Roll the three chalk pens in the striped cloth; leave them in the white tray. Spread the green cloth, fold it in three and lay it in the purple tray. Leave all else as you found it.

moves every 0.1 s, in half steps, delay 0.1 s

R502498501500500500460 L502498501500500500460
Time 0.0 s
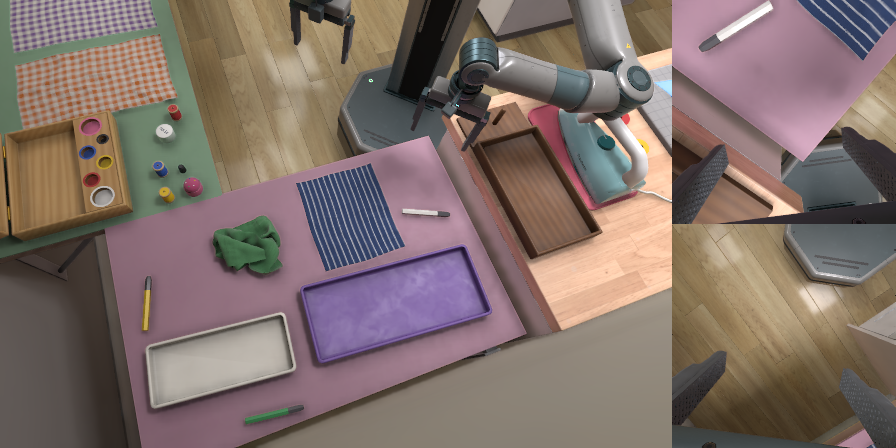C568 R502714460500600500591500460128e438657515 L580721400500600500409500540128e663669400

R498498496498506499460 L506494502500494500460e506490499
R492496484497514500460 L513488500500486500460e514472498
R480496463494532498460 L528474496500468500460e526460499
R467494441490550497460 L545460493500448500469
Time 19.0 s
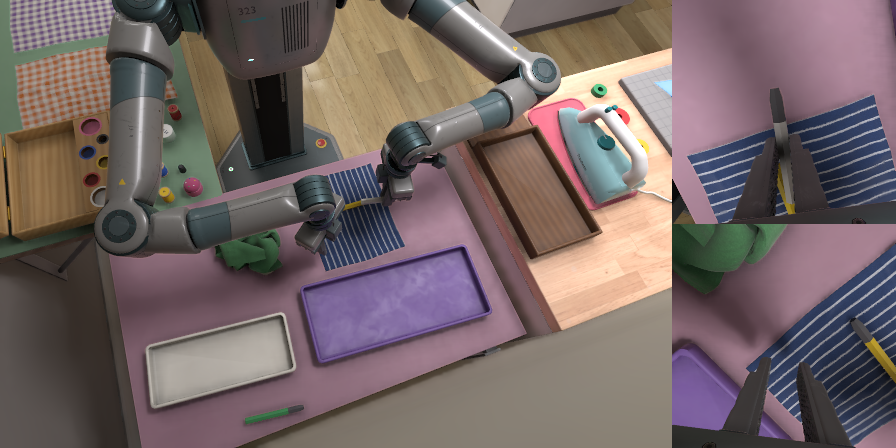C568 R508739328513599498557494582030e415679317 L544740364501600500517500401014e616676407

R434490367502608484500 L376518523500474503500
R434490367502608484500 L406530520500482500500
R436490368502608484500 L438540514500488500500
R436490368503606485500 L470540507
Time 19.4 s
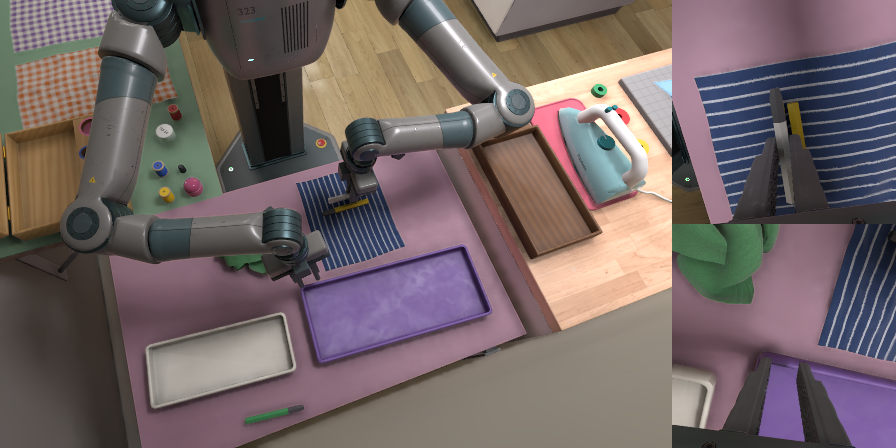C568 R499737308518598491590487541030e401679319 L525743367500600500530500405014e603683394

R434490367503606485500 L488534503
R434490367503608485500 L496520502
R433494368502608484500 L499510502
R432498370502608484500
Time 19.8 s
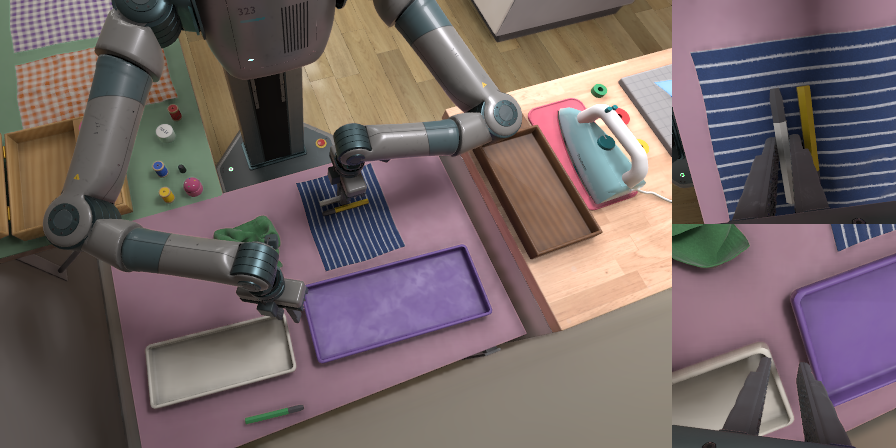C568 R488736286518597483596479482030e394680320 L520749368500600500534500406014e600688393

R432502370502606484500
R434506371503606485500
R437508374502600487500
R452512383501584488500
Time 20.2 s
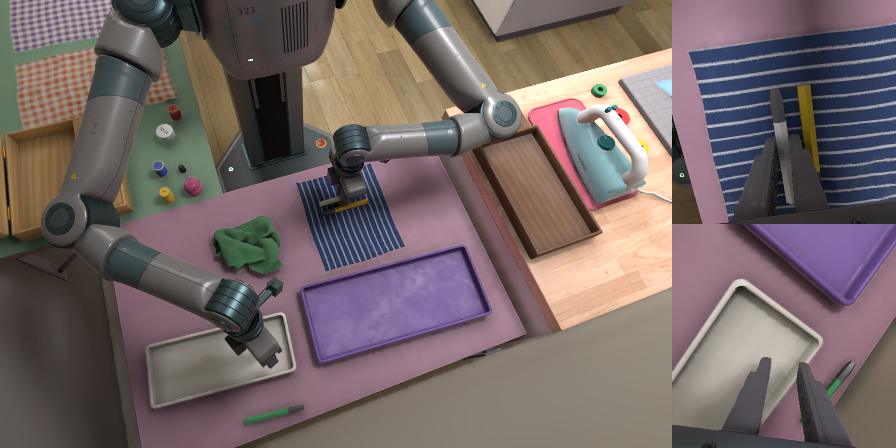C568 R476736261513596475561472425030e393681320 L519750368500600500533500406014e600688393

R471516394500564493500
R495524409499538494500
R511526424498518499500 L500498503
R517522443
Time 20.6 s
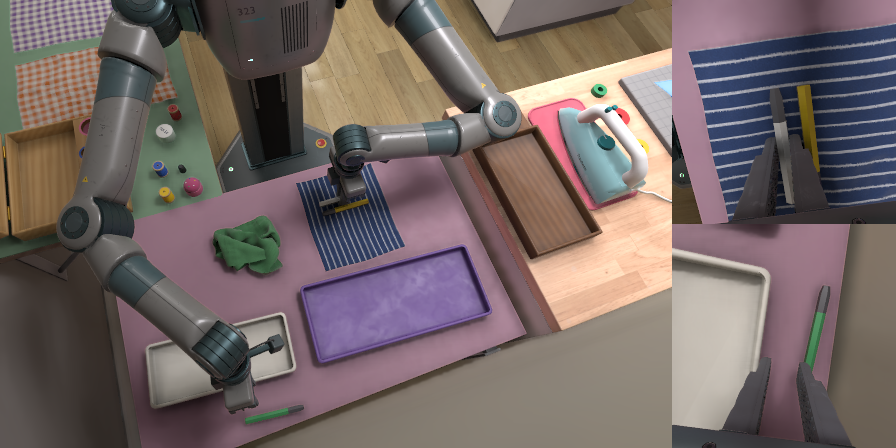C568 R470739243507596473524472407030e402680319 L519750368500600500533500406014e600688393

R516514462
R511506481
R508502493497500500500
R503498500
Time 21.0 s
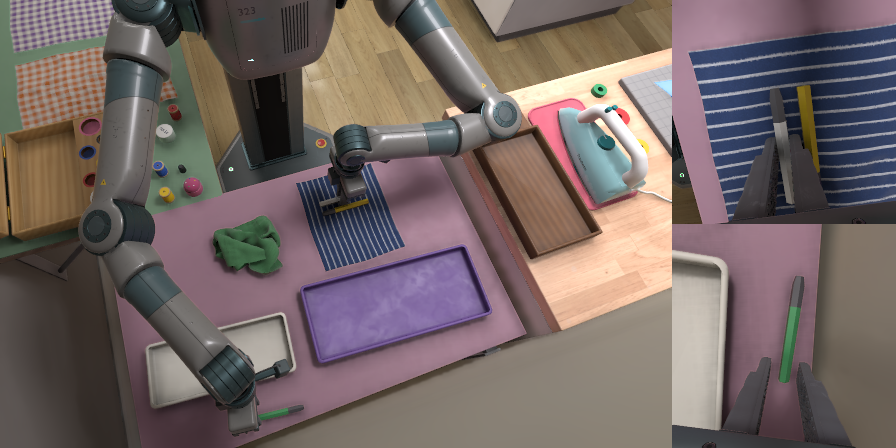C568 R472743235506596472521472407030e411680318 L520750368500600500533500406014e600688393

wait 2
R500498503
hold
R505498504 L502498501
hold
